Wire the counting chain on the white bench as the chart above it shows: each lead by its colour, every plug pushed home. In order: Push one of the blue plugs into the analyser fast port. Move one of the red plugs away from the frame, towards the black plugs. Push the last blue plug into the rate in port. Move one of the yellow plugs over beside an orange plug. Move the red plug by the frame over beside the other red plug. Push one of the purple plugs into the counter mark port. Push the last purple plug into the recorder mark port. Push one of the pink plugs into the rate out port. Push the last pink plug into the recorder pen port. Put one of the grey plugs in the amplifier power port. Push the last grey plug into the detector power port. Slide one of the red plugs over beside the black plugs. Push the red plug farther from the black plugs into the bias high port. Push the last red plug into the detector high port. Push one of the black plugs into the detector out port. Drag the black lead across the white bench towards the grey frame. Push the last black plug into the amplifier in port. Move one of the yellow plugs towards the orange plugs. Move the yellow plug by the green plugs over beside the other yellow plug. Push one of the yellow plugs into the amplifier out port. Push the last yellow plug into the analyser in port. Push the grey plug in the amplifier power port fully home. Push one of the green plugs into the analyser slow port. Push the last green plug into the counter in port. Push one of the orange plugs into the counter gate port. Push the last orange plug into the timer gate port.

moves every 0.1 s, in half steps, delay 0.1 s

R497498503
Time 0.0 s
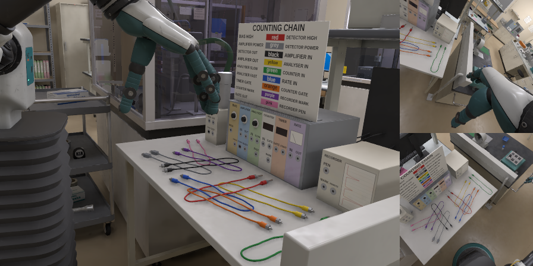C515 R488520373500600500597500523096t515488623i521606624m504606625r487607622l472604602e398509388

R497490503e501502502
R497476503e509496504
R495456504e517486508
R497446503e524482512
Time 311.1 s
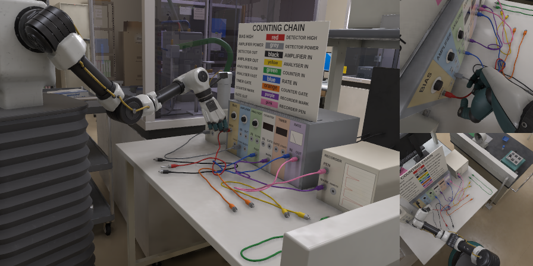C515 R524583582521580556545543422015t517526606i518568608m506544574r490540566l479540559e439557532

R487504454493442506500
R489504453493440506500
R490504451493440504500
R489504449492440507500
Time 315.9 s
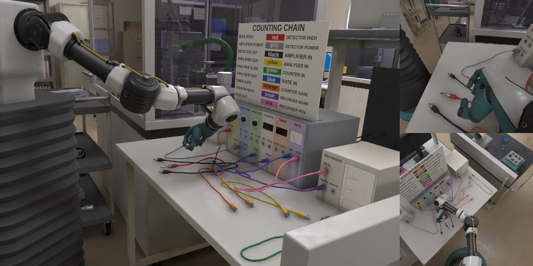C515 R490596549449584480473507596015t517526606i518568608m506544574r490540566l479540559e457536497

hold
hold
R494494495502498499500
R495494489504498501500
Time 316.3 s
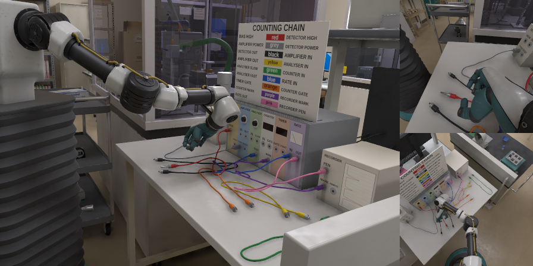C515 R491596549449584480473507596015t517526606i518568608m506544574r490540566l479540559e457536497

R496494485506498500500
R497494482508498500500
R495492483508496500500
R496494487
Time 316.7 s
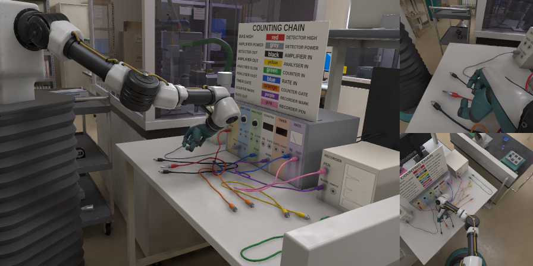C515 R490595546449584483472502596015t517526606i518568608m506544574r490540566l479540559e457534495

R496496493
hold
hold
R496496501502500499500
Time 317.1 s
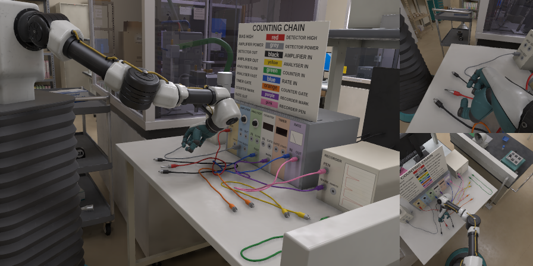C515 R490595544449585484470500596015t517526606i518568608m506544574r490540566l479540559e457532493

hold
hold
R498496501
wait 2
R482500501
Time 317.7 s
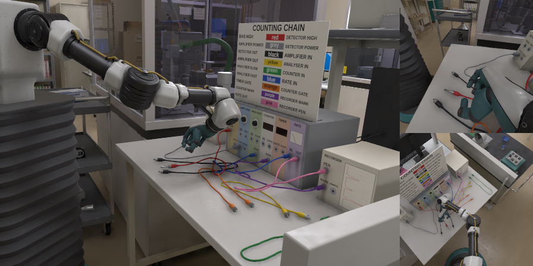C515 R490595544449585485470500595015t517526606i518568608m506544574r490540566l479540559e457532493

R463504500499500498500
R437508499
R423516501
R434534502500498500500
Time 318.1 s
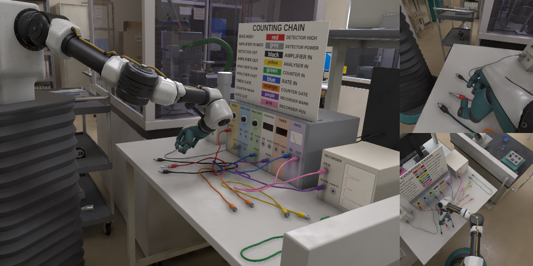C515 R482597544450585484470500595015t517526606i518568608m506544574r490540566l479540559e457528487

R461552501
R495558506
R515552510
R520538511
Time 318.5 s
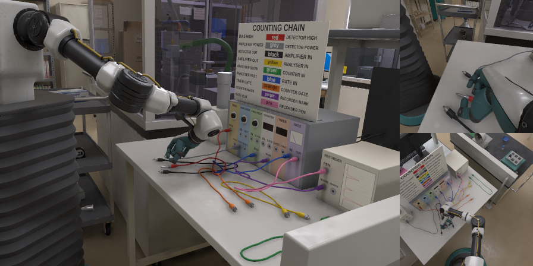C515 R476608545450585484470500595015t517526606i518568608m506544574r490540566l479540559e453533485

R515528508498500501500
R507520504
R501516502
R498508501
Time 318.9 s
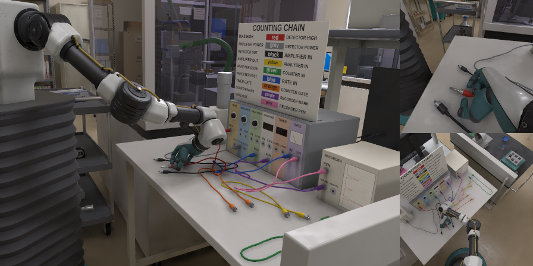C515 R479614546449585483470500595015t517526606i518568608m506544574r490540566l479540559e451543494

hold
Ri499501500
Rt500505500i500495500
hold
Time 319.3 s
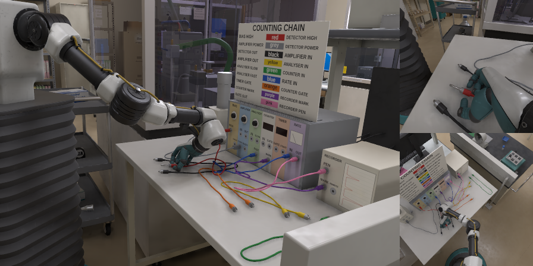C515 R479614546450585483469500595015t518526606i517568607m506544574r490540566l479540559e451544495

hold
Ri500495500
hold
Rt499502500i500496500
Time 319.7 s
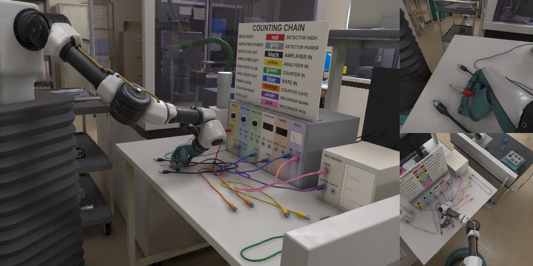C515 R479614547450585483469500595007t518530606i518562607m506544574r490540566l479540559e451544495

Rt499503500i500496500
Rt499503500i500496500
Ri500500501
Rt500505498i501495498m500500499r500500499l500500499
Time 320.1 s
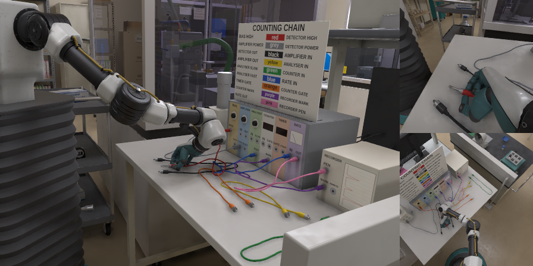C515 R479614547450585483469501595003t518532606i518559608m506544574r490540566l479540559e451544495

Rt501512494i502489494m500500497r500500497l500500497
Rt502516491i503485491
Rm500500497r500500497
Ri503486492m500500497r500500497l501501498
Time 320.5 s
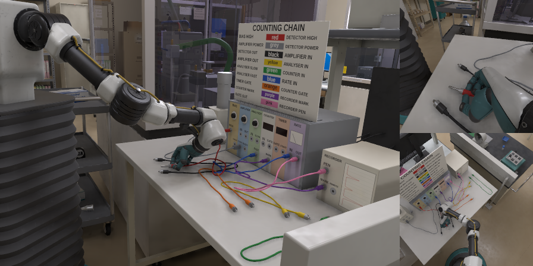C515 R479615547450585483469500595001t518535605i519557607m507544571r490540563l479540557e451544495

Rm500500497l501501498
Ri503485492m500500497r500500497l501501498
R498498499t501515492m500500497r500501497l500500498
hold
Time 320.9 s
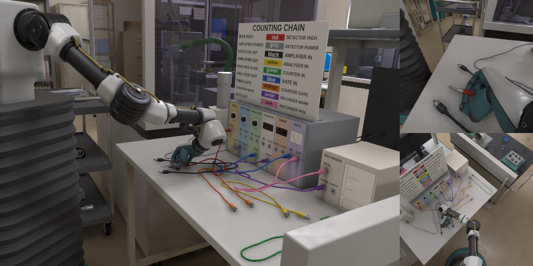C515 R479614547450585483469500595001t518535605i519557607m507544567r490540560l479541554e451544495

Rm500500497r500501497l500500498
hold
R498496499
R498490499t502515492m500501498r500501499l500501499
R497484503500504500500t502513493i503487492l500501499
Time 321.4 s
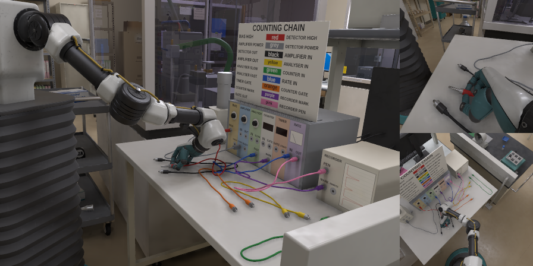C515 R479614546450585483469500595001t518535606i518557607m507544564r490541557l478541552e451544495

R496476514499510498500t501509496i502491495r500501499l500501499
R494472529499520498500t501506497i502493496r500501499
R490472545499530498500
R486474560499540498500i501493496
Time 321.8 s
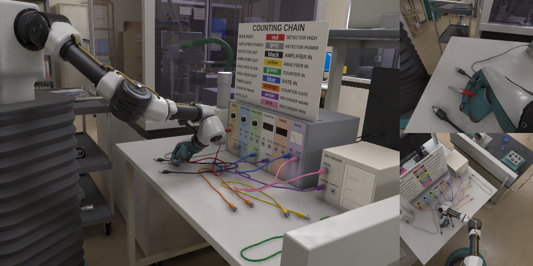C515 R479611549449585487476501597002t518534606i519557608m507545563r490542556l478542551e452540491

R484476573499548498500t501508497i501492496
R484478580500552500500t501509496i501490495
R486480581501550502500t501511495i501489494
R488482581501546502500t502513493i502488492
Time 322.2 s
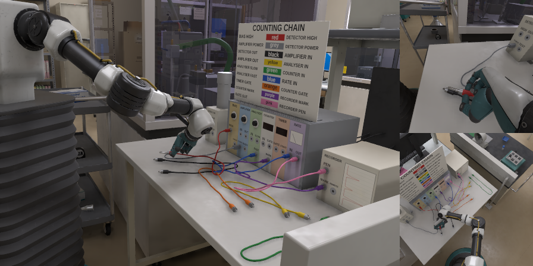C515 R476607564448585502507502600002t518534606i519557608m507545563r490543556l478542551e452535484

R492484579502544499500t502514492i503487492
R494486579501542498500t502516491i503485491
R495484576501542498500
R496482578502540499500
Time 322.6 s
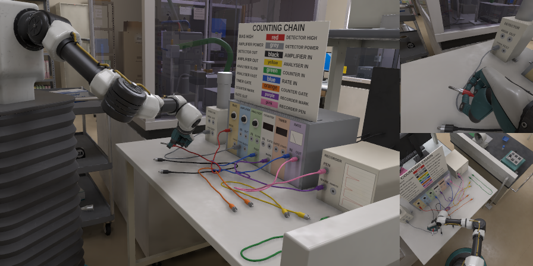C515 R475604580451585518537502593001t518535606i519557607m507545563r490543556l478542551e448541484

R497482576502540499500
R496484574501538498500
R499484569501536498500
R501486566501532498500
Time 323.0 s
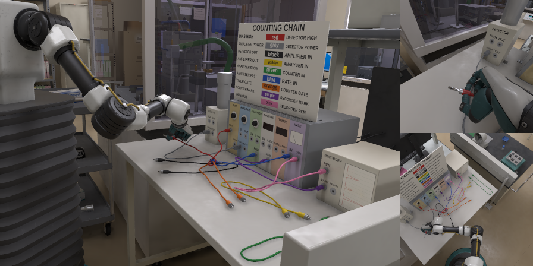C515 R475601595458585532561501579001t518535606i519557608m507545563r490543556l478542551e439555492

R501488562499530498500
R500490558499528498500
R502488558500528500500
R502488558498526501500
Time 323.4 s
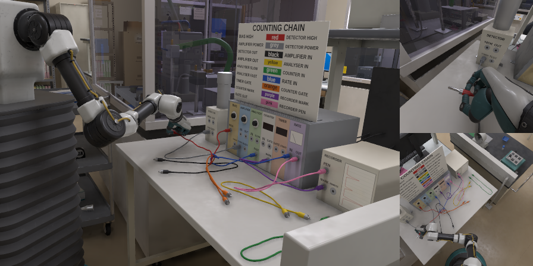C515 R476598608466585541576500565001t518535606i519557608m507545563r490543556l478542551e429567506

R500488558498526499500
R499490554499524498500
R497490549499522498500
R497490538500518500500
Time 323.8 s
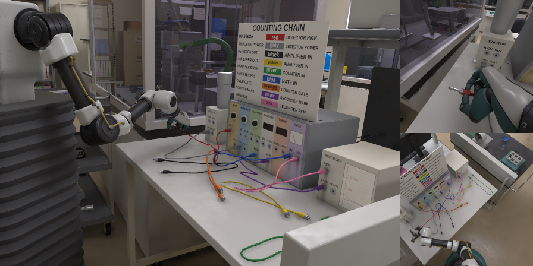C515 R477596620474585546587500550001t518535606i519557608m507545563r490543556l478542551e420572522

R497492526498512501500
R498496515498508501500t502511494i501489493
R498496507t501507497i500493496
hold
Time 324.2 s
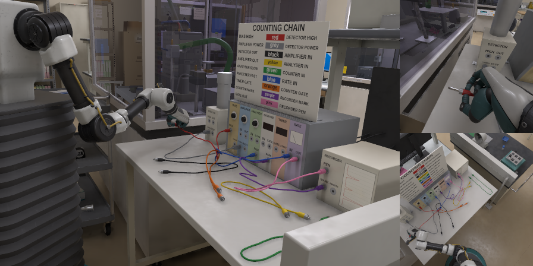C515 R477595626478585548591501541001t518535606i518557608m507545563r490543556l478542551e416573531

hold
hold
hold
hold
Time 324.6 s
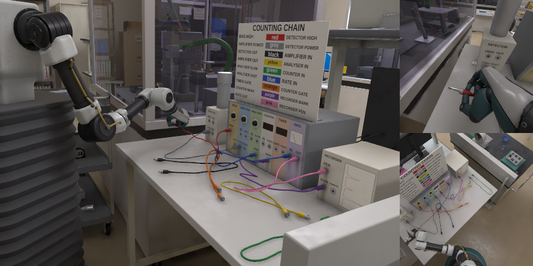C515 R477595626478585548591501541002t518534606i518557608m507545563r490543556l478542551e416573531

hold
R500496500501506502500
R504494501499514504500t501506497i501494497
R508490500499524511500
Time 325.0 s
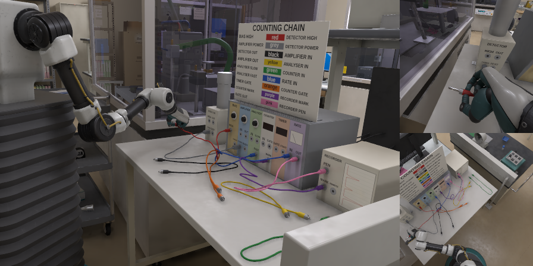C515 R478595626479585549592501538002t518534606i518557608m507545563r490543556l478542551e416573531

R510488499498536515500
R514484498499546519500i501493497
R516482497500554521500
R520480496502558522500t501508497i502491496
